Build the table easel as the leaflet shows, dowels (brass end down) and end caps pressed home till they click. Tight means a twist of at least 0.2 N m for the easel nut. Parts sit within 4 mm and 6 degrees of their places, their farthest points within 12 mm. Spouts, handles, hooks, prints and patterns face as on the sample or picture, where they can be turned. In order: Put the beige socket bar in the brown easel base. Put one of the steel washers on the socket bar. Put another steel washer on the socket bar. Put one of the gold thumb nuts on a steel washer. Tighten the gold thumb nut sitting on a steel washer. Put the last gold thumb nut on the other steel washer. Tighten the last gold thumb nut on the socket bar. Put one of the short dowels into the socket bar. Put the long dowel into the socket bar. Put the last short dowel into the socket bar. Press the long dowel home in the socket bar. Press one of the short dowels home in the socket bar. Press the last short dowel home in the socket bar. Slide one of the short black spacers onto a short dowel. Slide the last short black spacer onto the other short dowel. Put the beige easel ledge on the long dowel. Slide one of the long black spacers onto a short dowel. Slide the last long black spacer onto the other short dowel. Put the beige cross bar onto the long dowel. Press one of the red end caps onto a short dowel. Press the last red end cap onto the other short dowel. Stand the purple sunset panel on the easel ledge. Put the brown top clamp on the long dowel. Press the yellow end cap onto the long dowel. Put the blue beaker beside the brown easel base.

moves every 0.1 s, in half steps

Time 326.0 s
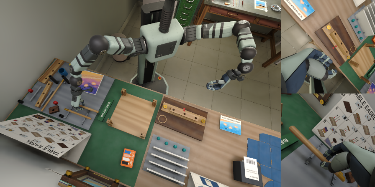C566 R415717322510599496463500407009t512528604i520549606m505550605r491536547e458624370 L614680345404529500472409532019t512477605i518445605m503445605r490444602e662640423

R585442478495502481500e560462492
R587440477496502479500
R586442474496502479500
R585442476495502481500
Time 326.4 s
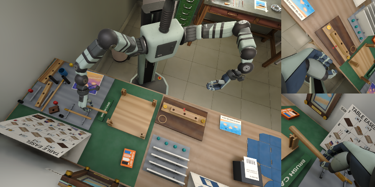C566 R431706317523597493462503408009t512528604i520549606m505550605r491536547e470615370 L614680345404529500472409532019t512477605i518445605m503445605r490444602e662640423

R585440476495504481500e559470508
R587440477495504481500e565476501
R588442475496502479500e557478508
R587446477496502479500
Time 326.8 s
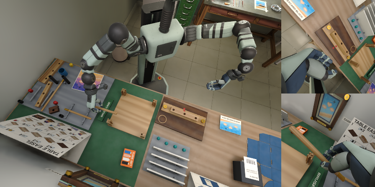C566 R452692311538592489460506408009t512528604i520549606m505550605r491536547e483609372 L614680345404529500472409532019t512477605i518445605m503445605r490444602e662640423

R589454479496504479500
R591464479494504479500e557490502
R597480480494504479500e556498492
R601494481494504477500e545500496
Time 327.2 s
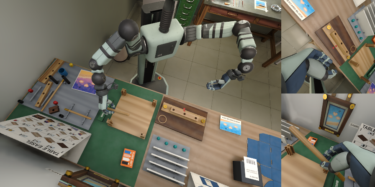C566 R470686307549586485459508409009t512528604i520549606m505550605r491536547e494606374 L614680345404529500472409532019t512477605i518445605m504445605r490444602e662640423

R605498482494502475500e538498501
R602500483494502477500
R602500485494504477500
R602502485494504477500
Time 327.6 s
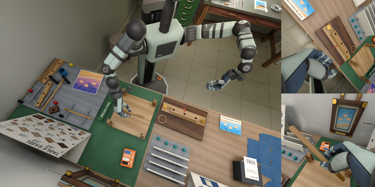C566 R495686302565574480458512410009t512528604i520549606m505550605r491536547e502606375 L614680345404529500472409532019t512477605i518445605m503445605r490444602e662640423

R602502487494504477500
R603502490494504477500
R603500492494504475500
R603500492492504474500e554514495
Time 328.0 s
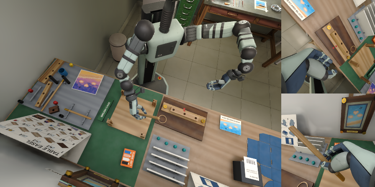C566 R518686300576560475458516411009t512528604i520549606m505550605r491536547e511607375 L615680345404529500472409532019t512477605i518445605m504445605r490444602e662640423

R603502494492504476500e551514499
R603502494494502477500e548514502
R602504496494502477500e550516503
R602510498494504477500e536512500
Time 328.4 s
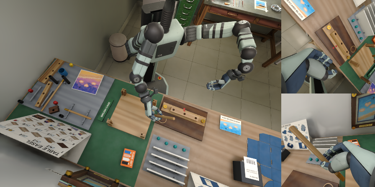C566 R541687298584546471459519411009t512528604i520549606m505550605r491536547e522610375 L615680345404529500473409532019t512477605i518445605m504445605r490444602e662640423

R597516501494504477500e513508494
R595518502494504477500e501508484
R595522504494504479500e498514475
R597524505494504479500e509524469
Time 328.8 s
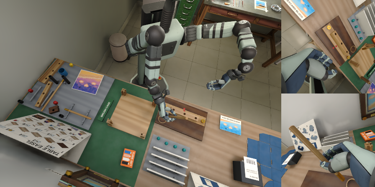C566 R562691298590530467460522411009t512528604i520549606m505550605r491536547e524612373 L615680345404529500472409532019t512477605i518445605m504445605r490444602e662640423

R599526505496504477500e517534462
R598524507496502477500e531542465
R592524506494504479500e537550464
R590524506493504481500e523558451
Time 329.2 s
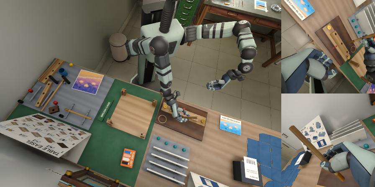C566 R583696299592514464462525411009t512528604i520549606m505550605r491536547e529620366 L615680345404529500473409532019t512477605i518445605m504445605r490444602e662640423

R584522505495504481500e515562450
R573518503495504483500
R562516503496502485500
R554512505496502487500
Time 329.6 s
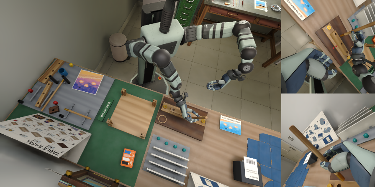C566 R598700299593501462463527411009t512528604i520549606m505550605r491536547e533632358 L615680345404529500473409532019t512477605i518445605m503445605r490444602e662640423

R538510505497502491500
R524506502499502494500
R508502501
hold
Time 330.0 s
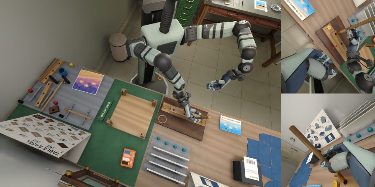C566 R603701300592498461463528411009t512528604i520549606m505550605r491536547e536638356 L615680345404529500473409532019t512477605i518445605m503445605r490444602e662640423

hold
R498498502
hold
R498500502
R498502502
R500506502500498500500
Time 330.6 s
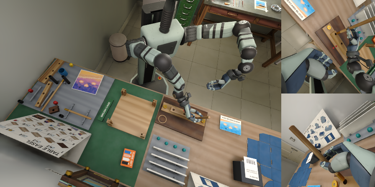C566 R603701300592498461463528411009t512528604i520549606m505550605r491536547e536638356 L615680345404529500473409532019t512477605i518445605m504445605r490444602e662640423

R499506504
R499508504500498502500
R499508504
R499510504e496512489
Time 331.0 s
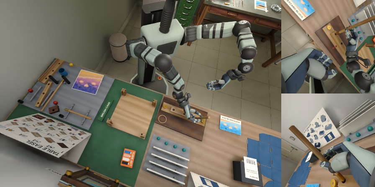C566 R604703300593499463464527411009t512528604i520549606m505550605r491536547e537639356 L615680345404529500473409532019t512477605i518445605m504445605r490444602e662640423

R499510506e491514484
R497510504
R499508504
R499510504
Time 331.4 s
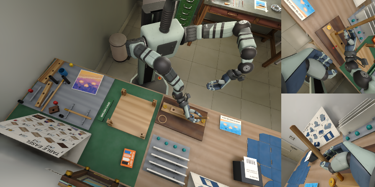C566 R604706301593499462464527411009t512528604i520549606m505550605r491536547e536641353 L615680345404529500473409532019t512477605i518445605m503445605r490444602e662640423

R499510506
R499510506
R498498502
hold
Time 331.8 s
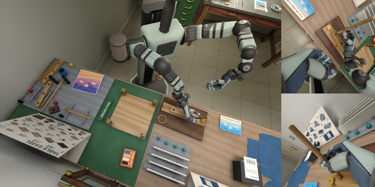C566 R604707301593498462464527411009t514528604i520549606m505550605r491536547e536642353 L615680345404529500473409532019t512477605i518445605m503445605r490444602e662640423

hold
Rt499512496m500494497r500501500
hold
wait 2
Rt500520493i498489496m499491496
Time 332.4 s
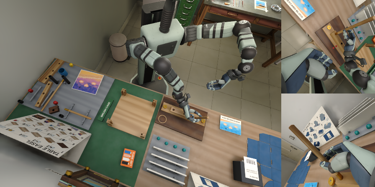C566 R604706301593499462464528411009t513527604i520549606m506549605r491537547e536642353 L615680345404529500473409532019t512477605i518445605m504445605r490444602e662640423

R498498502502500500500t501523491i498487495m499490495
hold
R497500504m499489495
R497502504
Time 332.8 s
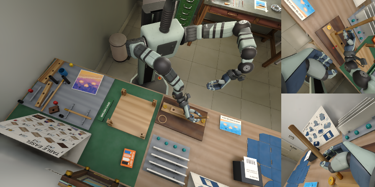C566 R604706301593499462464528411008t513528604i521548605m505549604r491537547e536641353 L615680345404529500473409532019t512477605i518445605m503445605r490444602e662640423

R497504504
R497508504
R499510504
R499514506
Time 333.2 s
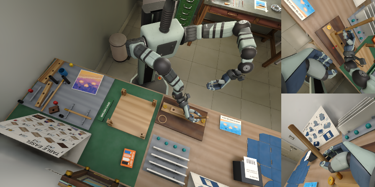C566 R604707301593499462464528411008t514528604i521548605m504549605r491537547e536642353 L615680345404529500473409532019t512477605i518445605m504445605r490444602e662640423

R499516506502498500500
R499516506
R499510504
hold
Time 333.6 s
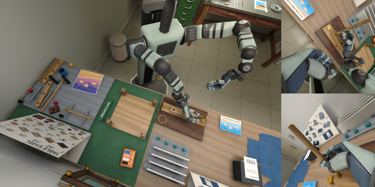C566 R604709301593498463465528411008t514528604i521548605m504549605r491537547e536643353 L615680345404529500473409532019t512477605i518445605m503445605r490444602e662640423

Rt499524490m500490495
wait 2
R498498502500500500500
hold
R498500502
hold
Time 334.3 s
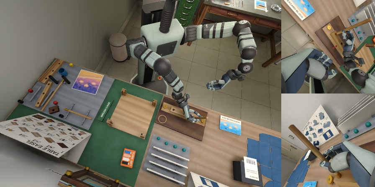C566 R604708301593498463465528411008t513528604i521548605m505549605r491537547e536643353 L615680345404529500473409532019t512477605i518445605m503445605r490444602e662640423

R498498502
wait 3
Rt499520492i497490496m500492496
Rt499509498i499496499m500496499
Rt500499500i501500500m500501500
Ri501501500
hold
Rt500500499i499501500m500501500
Rt500499500i499502500m500502500
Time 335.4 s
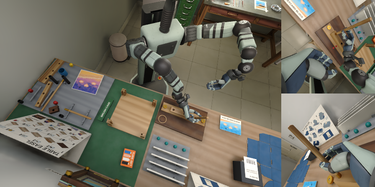C566 R604708301593499463465528411013t513525604i521550606m505551605r491537547e536643353 L615680345404529500473409532019t512477605i518445605m504445605r490444602e662640423

Rt500495500i499507500m500507500r500499502
Rt500491500i500510499m500509500r500498505
Rt500494500r500498506
Rt500497500i500505500r500498505
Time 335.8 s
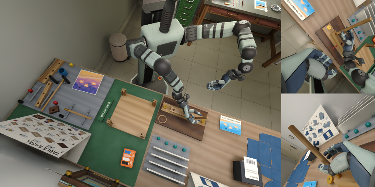C566 R604708301593499463465528411028t513518605i520559605m505559605r491534552e536643353 L615680345404529500473409532019t512477605i518445605m503445605r490444602e662640423

Rr500499504
Rt500501500
R491502507
R484506511502500500500t500502500i500498500
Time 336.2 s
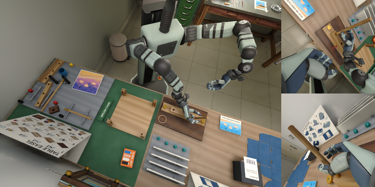C566 R603709302593499463465528411029t513519605i520560606m505560605r491534555e536643353 L615680345404529500473409532019t512477605i518445605m503445605r490444602e662640423

R469506515t500502500
R456502517t500509498i499495499m500496499r500500499
R443494510502502502500t500501500i500499500m501498500r500500501
R433488502504504503500t500506499i499496499m500498500r501500500
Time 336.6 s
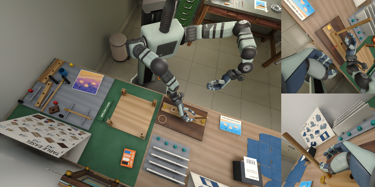C566 R594709304592501462464529412021t513524604i520557605m505558605r491534555e532641351 L615680345404529500473409532019t512477605i518445605m503445605r490444602e662640423

R422482491507506505500t500497501i500501500m500500501r500500501e470454509
R414476479511508506500e470442521
R409472474513508506500e469438527
R406472471513508508500e465442528
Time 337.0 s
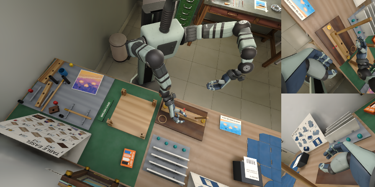C566 R579705300591507458458534416023t513522605i520557605m505558605r491534556e524629355 L615680345404529500473409532019t512477605i518445605m503445605r490444602e662640423

R402472471513510508500e461446528
R404472471513510508500
R404472471513508508500
R404474471513508508500
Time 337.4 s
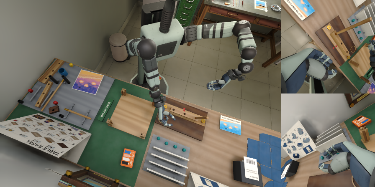C566 R556699293586518453450539423023t513521605i520557605m505558605r491534556e514619360 L615680345404529500473409532019t512477605i518445605m503445605r490444602e662640423

R403474475513508508500
R404476479515510509500
R404482491515510509500e449474524
R404488506515510509500
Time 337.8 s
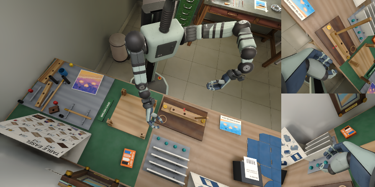C566 R538696289582527450443543430023t513521605i520557605m505558605r491534556e501612365 L614680345404529500473409532019t512477605i518445605m504445605r490444602e662640423

R404494518515510509500
R402496524516512511500
R402496524516512511500
R402496524516512511500
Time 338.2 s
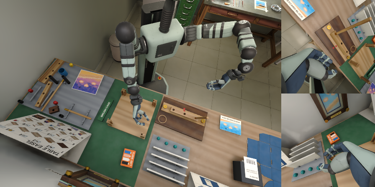C566 R514695293575540447433546441023t513521605i520557605m505558605r491534556e491607372 L615680345404529500473409532019t512477605i518445605m504445605r490444602e662640423

R402498526516512511500
R402496524516510511500e484488532
R402496524517510509500e515488521
R402496524517512509500e539490507
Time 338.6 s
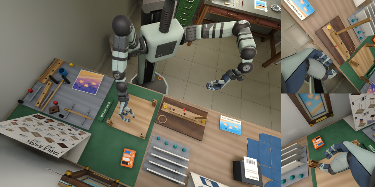C566 R496695297568550447427547451023t513521605i520557605m505558605r491534556e487604379 L614680345404529500472409532019t512477605i518445605m503445605r490444602e662640423

R402496524516512511500e548496494
R402496524516512511500e546504484
R404496524516512511500e539512472
R402496524516510511500e526514470
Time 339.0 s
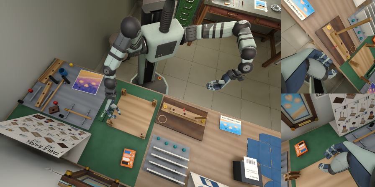C566 R473694303558563448418546465023t513521605i520557605m505558605r491534556e496605377 L615680345404529500472409532019t512477605i518445605m503445605r490444602e662640423

R402498524516510511500e500512478
R402500528516512511500e480510486
R403504534516512511500e471508489
R404512540516512511500e470510485
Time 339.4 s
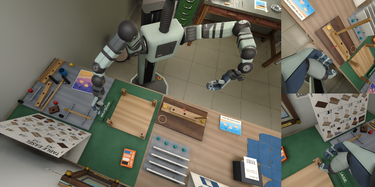C566 R454695308550572452413543476023t513521605i520557605m505558605r491534556e493606374 L614680345404529500472409532019t512477605i518445605m503445605r490444602e662640423

R407518545516512511500e469514482
R406522549516512511500e467516482
R406522551516512511500e465518482
R406524553516512511500e463522479
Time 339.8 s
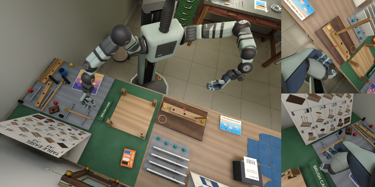C566 R431700319538582458408538490023t513521605i520557605m505558605r491534556e486609370 L614680345404529500472409532019t512477605i518445605m503445605r490444602e662640423

R405524555518512511500
R408522553518512511500
R408522551516512511500
R408522551516512511500
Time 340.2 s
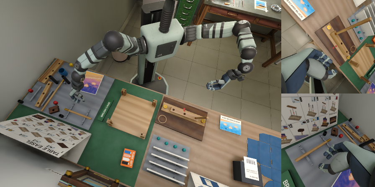C566 R411706330528590466405531503023t513521605i520557605m505558605r491534556e477615367 L614680345404529500472409532019t512477605i518445605m503445605r490444602e662640423

R406524551516512511500
R406524551516512511500
R408524551516512511500
R408522553518512511500
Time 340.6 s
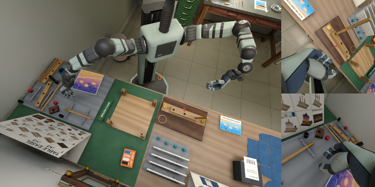C566 R391711340519595476404523515023t513521605i520557605m505558605r491534556e466622364 L614680345404529500472409532019t512477605i518445605m504445605r490444602e662640423

R408522551516512513500
R408522551516512513500
R408522551516512511500
R408522551516512511500
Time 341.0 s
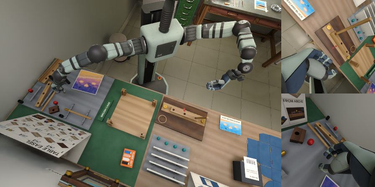C566 R371717351510599487404513525023t513521605i520557605m505558605r491534556e455633364 L614680345404529500472409532019t512477605i518445605m503445605r490444602e662640423

R412522550516510511500
R416522548516510511500
R426518542514510511500
R439514534511508508500
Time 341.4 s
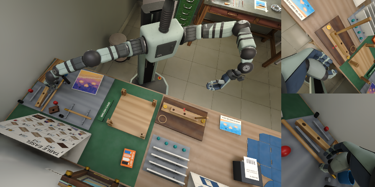C566 R353721360502600498406503533023t513521605i520557605m505558605r491534556e444646367 L614680345404529500472409532019t512477605i518445605m504445605r490444602e662640423

R457508525507506505500
R475504518503504505500
R488502510
hold
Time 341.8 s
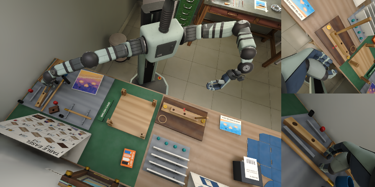C566 R348723363500600500406500535023t513521605i520557605m505558605r491534556e439652370 L614680345404529500472409532019t512477605i518445605m504445605r490444602e662640423

hold
hold
R504506501
R504516499
R509530497
